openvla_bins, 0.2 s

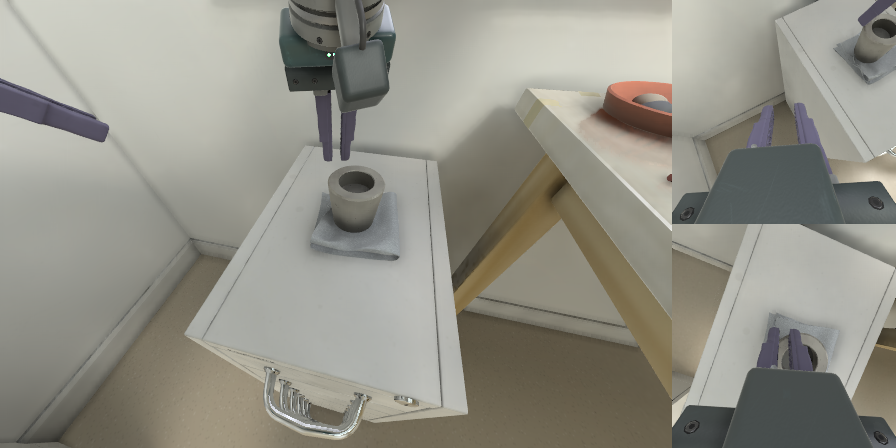R 1 -94 286, 0 36 93, 100 -5 2, 10. L -236 -94 207, 40 10 91, 81 44 -40, 22. Head -32 48. Camera 250, 0 -67 -74

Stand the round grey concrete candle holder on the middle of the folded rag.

138 140 115 150 116 122 160 128 128 128 128 128 128 71 128 128
